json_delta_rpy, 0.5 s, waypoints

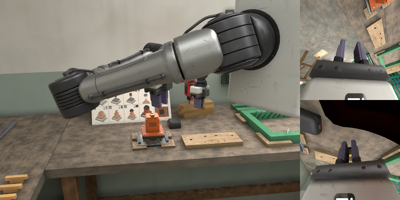R 522 -316 95, -3 8 -100, -3 -100 -7, 11. L 383 99 253, 5 -11 -99, 14 -98 12, 27. Base. Camera -254 717 564, 70 -63 -32, -67 -74 -2

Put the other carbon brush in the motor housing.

{"right": {"position": {"x": -34.5, "y": 129.6, "z": 43.6}, "rotation": {"roll": 14.5, "pitch": 25.0, "yaw": -27.3}, "grip": 0.00}, "left": {"position": {"x": 23.7, "y": -44.2, "z": -3.8}, "rotation": {"roll": -0.5, "pitch": -13.0, "yaw": -39.9}}}
